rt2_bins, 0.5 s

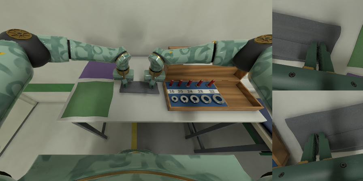R 510 -100 17, -1 1 -100, 5 100 0, 8. L 519 71 18, 0 1 -100, 5 100 1, 6. Base. Head 0 54. Camera 149 0 479, 58 0 -81, 0 -100 0

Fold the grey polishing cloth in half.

0 128 128 128 128 128 128 249 129 127 127 128 128 128 252 128 128 128 128 128
